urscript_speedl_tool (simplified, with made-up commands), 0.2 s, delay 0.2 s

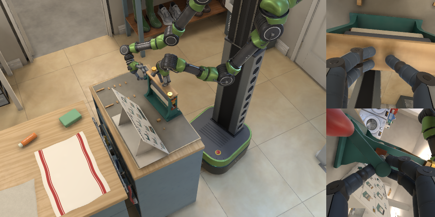R -155 1601 1524, 68 5 -73, 34 -90 27, 12, tips 0 -14 144, 12 16 146, -12 15 146. L -29 1466 1345, 0 100 -1, -57 0 82, 15, tips 0 16 145, 12 -16 147, -12 -16 147. Base. Camera 2571, -2 79 62, 100 2 0

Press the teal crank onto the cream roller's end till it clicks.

right: speedl(in_tool([-0.008, -0.006, 0.039, -0.02, 0.04, -0.03]), a=5)
right: rq_move(255)
right: set_thumb([0.000, 0.000, 0.000])
right: set_index([0.000, 0.000, 0.000])
right: set_middle([0.000, 0.000, 0.000])
left: speedl(in_tool([0.000, 0.000, 0.000, 0.00, 0.00, 0.00]), a=5)
left: rq_move(217)
left: set_thumb([0.000, 0.000, 0.000])
left: set_index([0.000, 0.000, 0.000])
left: set_middle([0.000, 0.000, 0.000])
set_base([0.000, 0.000, 0.00])
